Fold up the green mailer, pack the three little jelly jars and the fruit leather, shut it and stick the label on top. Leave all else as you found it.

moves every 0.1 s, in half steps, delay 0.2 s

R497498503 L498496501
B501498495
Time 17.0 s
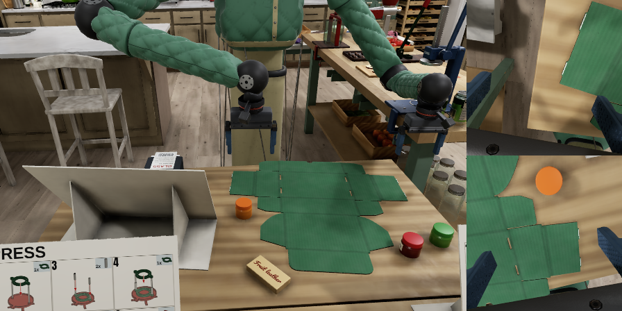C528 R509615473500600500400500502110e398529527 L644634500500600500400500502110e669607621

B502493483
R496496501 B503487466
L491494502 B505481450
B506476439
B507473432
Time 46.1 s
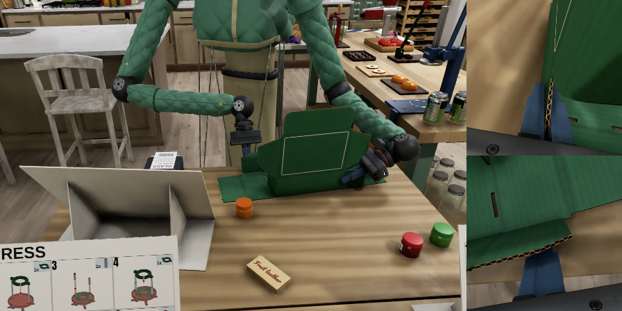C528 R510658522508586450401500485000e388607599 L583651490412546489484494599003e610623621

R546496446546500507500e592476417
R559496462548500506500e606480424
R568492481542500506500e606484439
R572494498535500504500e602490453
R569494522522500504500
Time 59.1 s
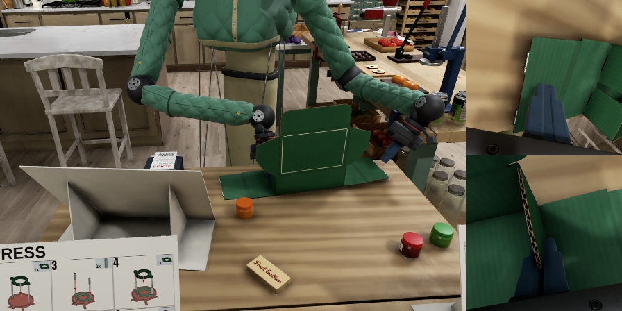C528 R527656496514584448401507485002e407603582 L628649509444582492419443487000e627612636

R497502503499500493500e497500500 L502540499
L497522500
R498502501499500496500 L497508503
hold
R498502501499500498500
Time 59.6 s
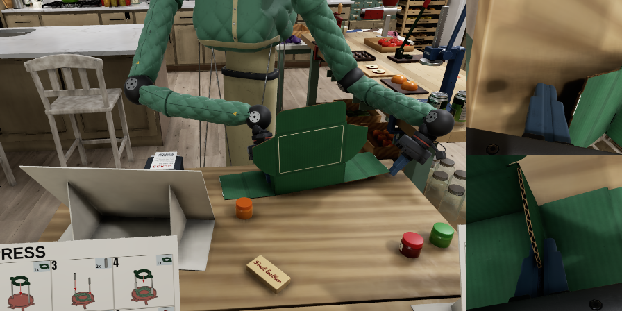C528 R527656496517584448402511485002e405603583 L631658507443582491419443488000e626613634

L498496501
hold
hold
L486496499
L472496498
R498502501498500501500 L460488497498500504500e478514490
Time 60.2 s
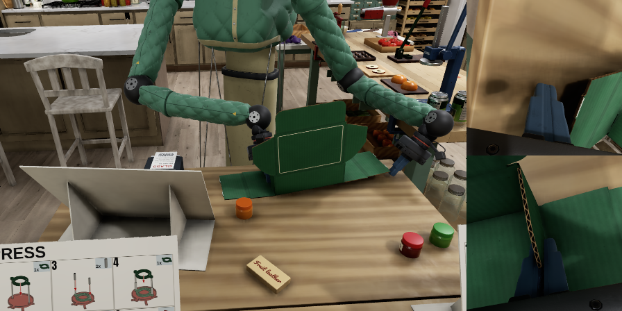C528 R527656496518584448402511485002e405603583 L630658507443582491419443487000e626613634

L453478498498500510500
R498502501498500504500 L453460504497500518500
R503502503498500507500 L452444512497500524500
R505502503497500508500 L450434519496500520500e516488521
R504502505497500508500 L449424523498500513500e528478529
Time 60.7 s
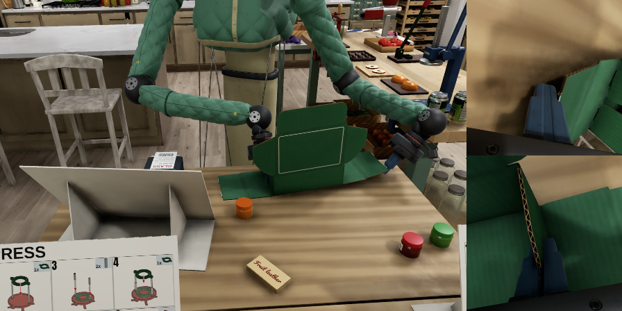C528 R526656496515584448401508485002e406602582 L620652507437577490424436488000e620616635

R503502503498500507500 L447424525
R500502503497502505500 L437428523
R498502501498502504500 L432438519500502503500
R498502501498502504500 L427450513500502503523
L431470507
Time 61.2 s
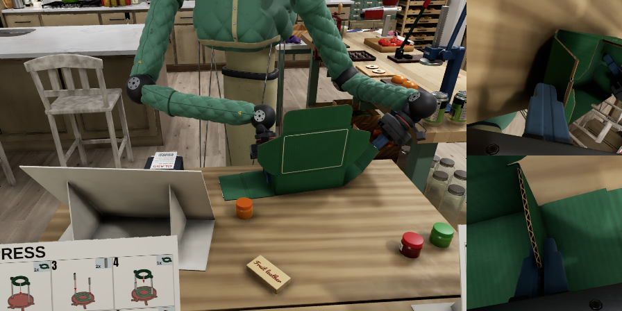C528 R527656496510584447401502484002e408601580 L606635512431572489429430489000e622614642

L435490501500500500540
L445508498500500500536e472518490
L451522495500500500535
L454530495500500494500
L455534497502500487505
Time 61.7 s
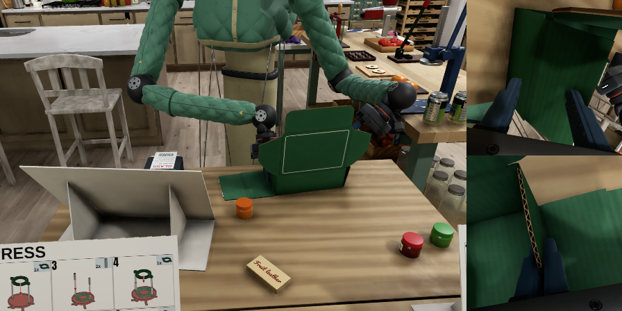C528 R527657496509584447401500484002e409601580 L590631513431571489430430489066e616617642

L456534496501500480500
L458534494500498473495
L465534493498496464500
L474536491496494461490
L488534492491494460500
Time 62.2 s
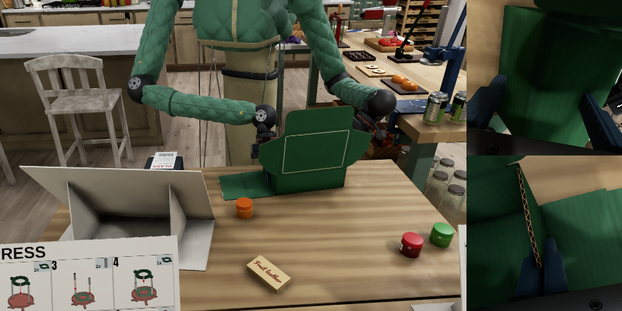C528 R527657496509584447401500484002e409601580 L579641511443582489419442487079e615618641

L498532491487492458493
L505526490483492456500e495502504
L506526489482492458492
L509522489482494458500
L512522489482496458490
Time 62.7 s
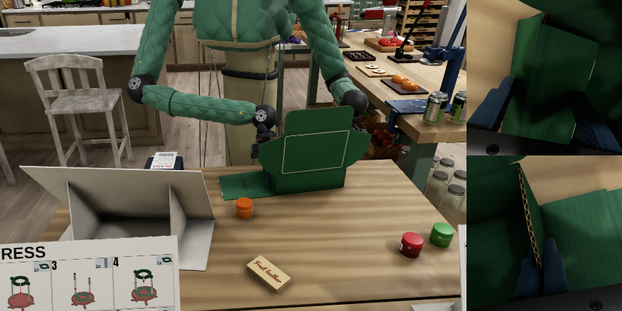C528 R527657496509584447401500485002e409601580 L577649508478595478404474486057e615618642

L516518491481498460488
L515516493482500468481
L514508495484500479500
L510504496486500493490
L513502497487500501490
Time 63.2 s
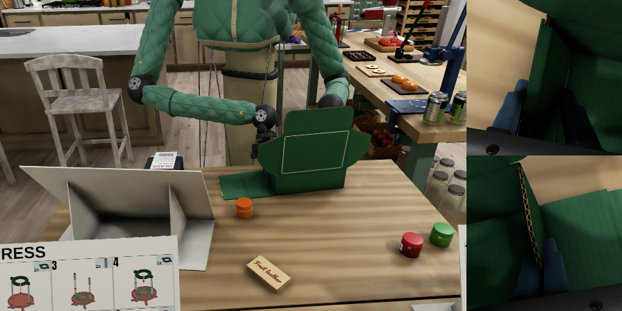C528 R527657496508584447401500485002e409601580 L581654505510592463401504485030e615617645

L514502498489500502490
L514502498491498502490
L511502498493498501490
L507504499496498498490
L506504500497498497490
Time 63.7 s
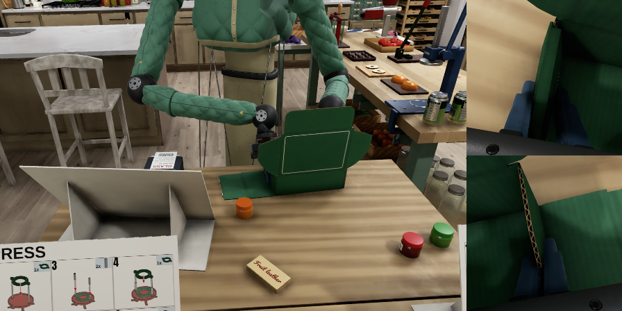C528 R527657496508584447401500485002e409601579 L583654504506589455401499485020e615615650

L506504500499498496491
L504504502499500496491
L504504502500500497492
L503504500500498497492
L503504500
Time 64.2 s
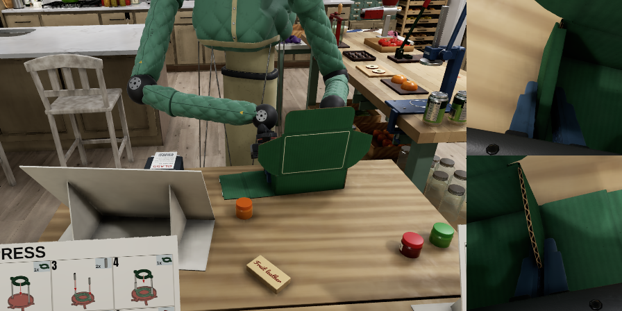C528 R527657496508585447401500485002e409601579 L583654504506588453401498485015e615615651

hold
L503504500500500497500
hold
hold
L500508500
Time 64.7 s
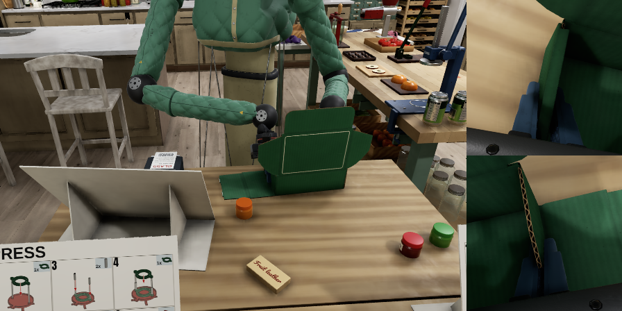C528 R527657496508585447401500485002e409601579 L584654504507588453401499485012e615615651

L500512500
L500520500
L500530500
L500536500
L498534501
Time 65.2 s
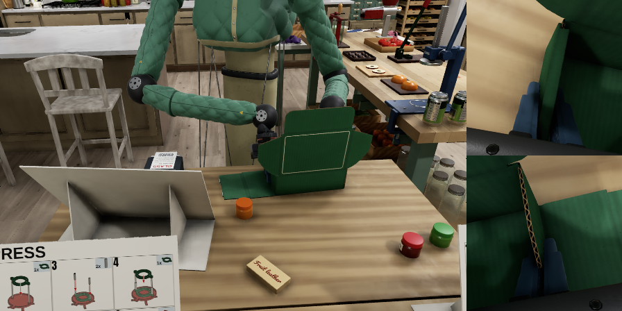C528 R527657496508585447401500485002e409601579 L584654504508588453401500485011e615615651

R500502503 L498528501
L498528501
hold
L499526498
hold
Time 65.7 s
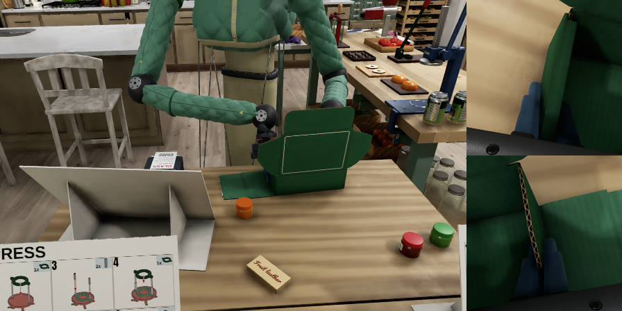C528 R527657496508585447401500485002e410601579 L584657504507589455401501485010e615616650

hold
hold
R498498501500500500500
hold
hold
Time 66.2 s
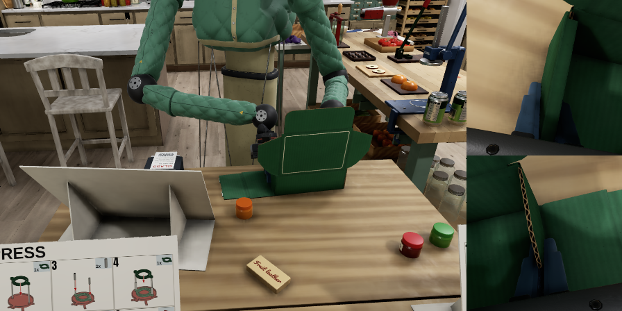C528 R527657496508585447401500485002e410601579 L584658505507589455401501485009e615616650

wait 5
R498498501500500500527
L499520498
L497516497
R500494506499500498500 L497510497
R498486510 L497504497494500500495
R496462517500498497500 L497498497494500500495
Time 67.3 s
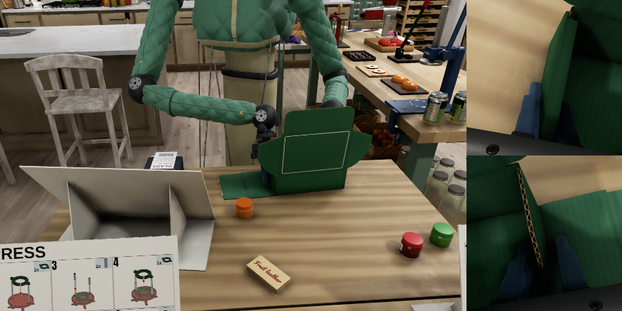C528 R527657496508585447401500485029e409601580 L584658505507589456401501485009e615616650

R493438522505498493500 L499492498494500500495
R488416523517494486500e464478492 L500490500
R482408521530492477470e454472487 L501492504497498500500
R460422511538490467500e438472499
R437450504541488465500e428480518
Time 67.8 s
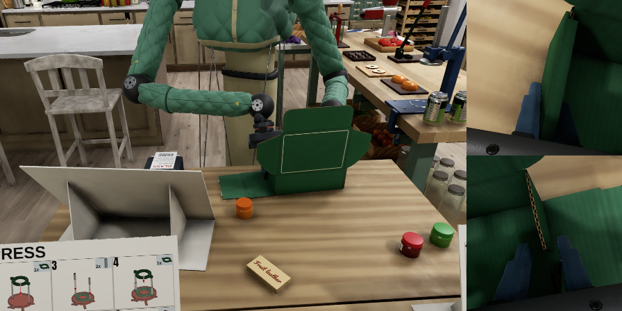C528 R525643500516587454402509483029e401598579 L584657504507588454401500485009e614616651

R411478495538486462500e418486534
R396500490537488463500 L498498501
R388518481534490465500 L498498501500500503500
R394522470530492471500
R405536455525492480500 L503498503500500506500
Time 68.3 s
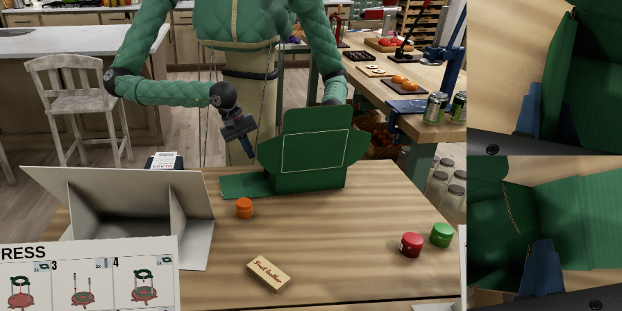C528 R506635500547588487412544482000e381595587 L584657504507588454401500485009e614616651

R418546442521494490500 L503498503498500507500
R435554440513496497500 L501498502498500510500
R447558445510496499500 L500498503498500510500
R468560464507498502500 L500496503498500510500
R490554485 L500496503497500508500
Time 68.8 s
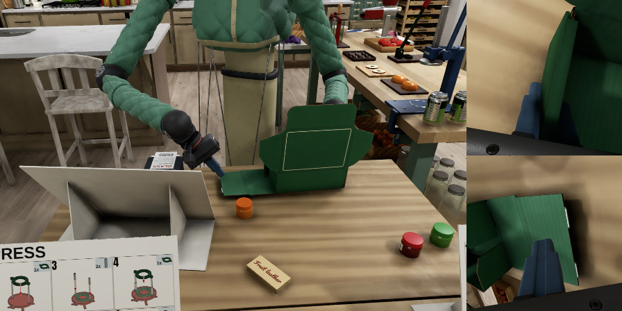C528 R484647486558581506419558487000e381593586 L584657504502588453401495485009e615615652

R500540500 L500496503
R503522503 L498496504498500504500
R501506502
R500502503500500500500
hold
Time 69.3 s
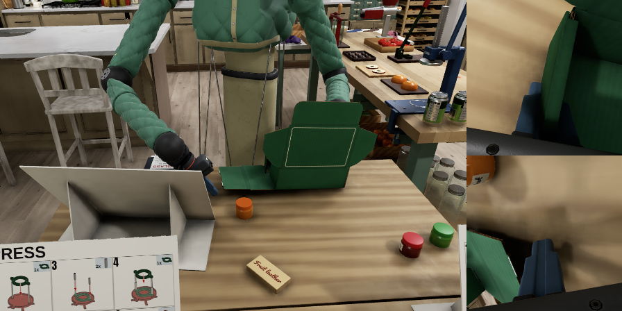C528 R482658483557582509419558488000e385595585 L584657504498588452402489485009e615614653

hold
R498496501
L500496503
hold
R500496503 L503496503
hold
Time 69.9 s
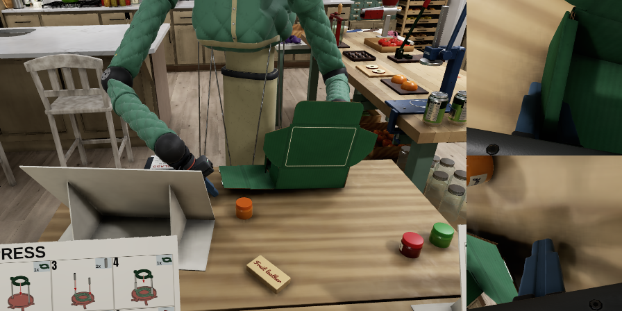C528 R482658483557582509419558488000e385595585 L584657504498588452402489485009e615614653

R500496503 L500498503
hold
hold
R512496505e509496489
R525496507
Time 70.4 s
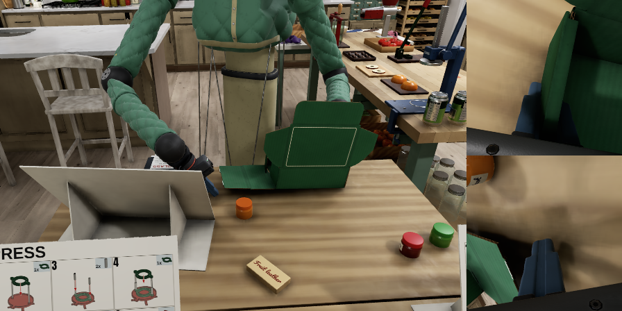C528 R482658483557582509419558488000e385595585 L584657504498588452402489485009e615614654

R539488508500500494500 L498496501500500500500
R543480510501500489500 L498496501500500497500
R541462520503500482500 L498496501500500494500
R538444531503500476500 L497496503501500492500
R541432541501500480500 L493496501501500492500
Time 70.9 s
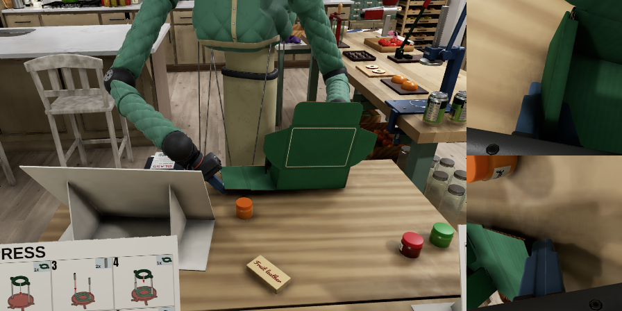C528 R490654485562578509423563489000e388596585 L585657504500588453401492485009e615614653

R540424542502500487500 L493494501500498494500
R545426546e493496501 L496496501499498496500
R552430545e498494494 L498496501500496494500
R562438544e508498491
R564450540500498497522e519502489 L498498501500496497500
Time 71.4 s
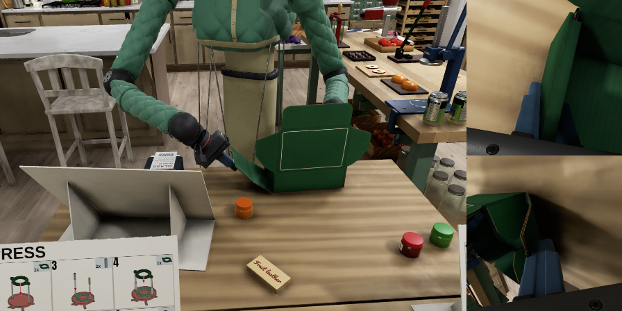C528 R502636495570571510430570490000e385598588 L584656504505588453401499486010e615615652

R563468533
R559486523500500500540
R554506516500500500533
R550520512500500500535
R543530510500500506500
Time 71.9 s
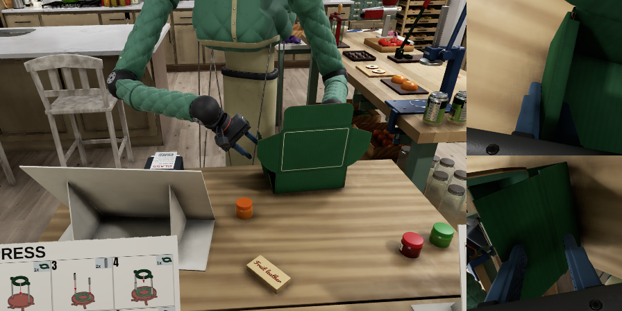C528 R518630501570571510430571490054e391599586 L584657504507588453401500485009e614615651

R542532509498500513505
R543534510494500521500
R542536509494500527496
R536536505488502532500
R527536500483506536491
